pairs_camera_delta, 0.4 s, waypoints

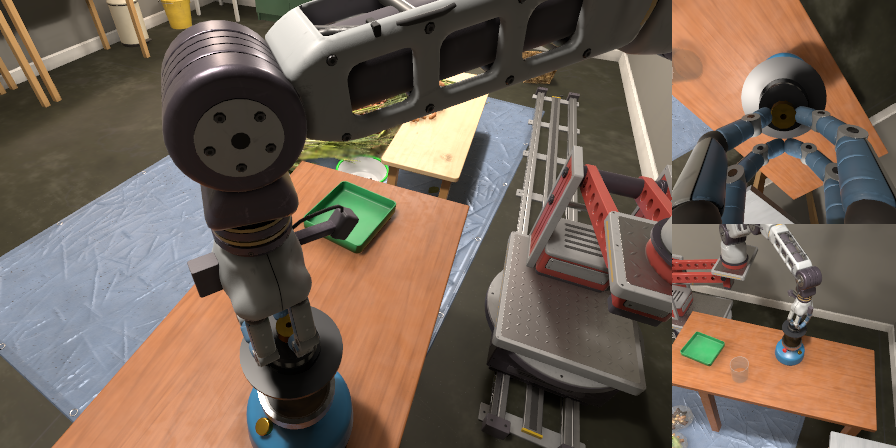R -66 111 405, -2 72 70, 49 61 -62, 21, tips 18 -18 147, 18 18 147, -18 6 142, -18 -6 143. Camera 1337, 1 -72 -69

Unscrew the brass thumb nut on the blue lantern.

position x=+15 y=+6 z=-7 rotation rx=+1.0 ry=-40.1 rz=-39.3 grip=-14 thumb thumb_x=+0 thumb_y=+2 thumb_z=-1 index index_x=+0 index_y=-3 index_z=-1 middle middle_x=+0 middle_y=-1 middle_z=-1 ring ring_x=+0 ring_y=+1 ring_z=-1
